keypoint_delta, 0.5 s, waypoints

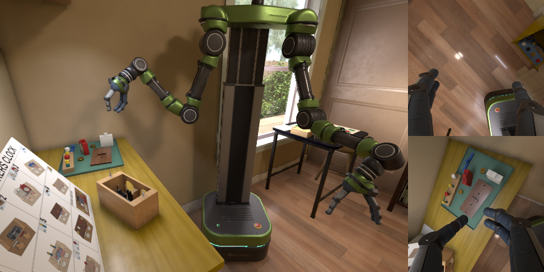R -425 204 909, -34 93 -13, 39 27 88, 27, tips 0 -23 146, 12 22 147, -12 22 147. L 548 486 554, -5 97 -22, -97 0 24, 126, tips 0 75 145, 12 -74 147, -12 -74 147. Base. Camera 1258, 1 34 94, 100 -3 0

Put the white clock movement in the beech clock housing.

R351595569577531538598504530t500500500i500500500m500500500 L500500500499500500499500500 B500500500
